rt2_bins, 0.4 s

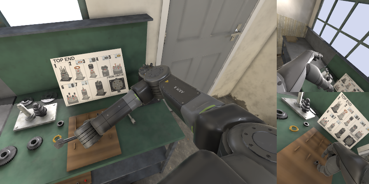R 428 -26 868, 0 0 -100, 98 -18 0, 15, tips 15 25 124, 15 68 125, 6 43 74, -10 40 66, -22 39 59. L 281 353 1431, 71 -55 -43, -63 -78 -3, 96, tips 15 12 123, 21 -106 124, 4 -106 125, -13 -107 122, -28 -104 102. Base. Head -34 45. Camera 58 -43 1473, 58 -39 -71, -55 -83 0

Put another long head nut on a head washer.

0 127 128 110 128 128 130 215 128 128 128 128 128 128 128 128 128 128 128 128 128 128 128 128 128 128 128 128 128 0 128 128 128 128 128 128 128 128 128 128 128 128 128 128 128 128 128 128 128 128
